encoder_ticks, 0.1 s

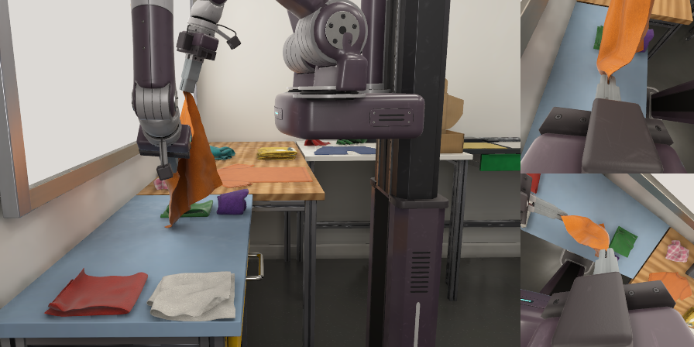R joints -29 9 -7 138 -16 25 2, 357 -55 1141, 28 2 -96, 62 -77 16, 2. L joints 13 43 19 117 -99 -52 -4, 375 85 980, 7 -78 -62, -100 -3 -8, 2. Torso joints 806. Base. Camera 183 993 1136, 0 -98 -19, -100 0 -1
1721,2156,1964,3624,1869,2333,2071,2,2199,2537,2264,3376,921,1457,1999,2,806,0,0,2048

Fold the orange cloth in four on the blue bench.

1738,2147,1971,3645,1890,2301,1953,3,2200,2478,2258,3421,914,1498,2006,3,806,0,0,2048
